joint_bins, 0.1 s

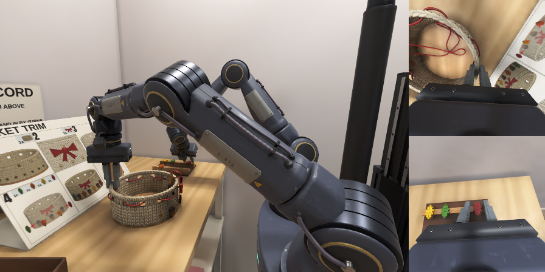R joints -19 41 -28 95 -57 60 -56, 500 -381 41, 1 -71 -71, -100 -1 0, 30. L joints -17 58 11 49 -28 83 -41, 607 28 86, 0 0 -100, 95 33 0, 11. Torso joints 402. Base. Camera 213 520 347, 22 -95 -20, -97 -23 1

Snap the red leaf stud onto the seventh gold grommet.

128 128 128 128 128 128 128 0 128 128 128 128 128 128 128 0 128 128 128 128
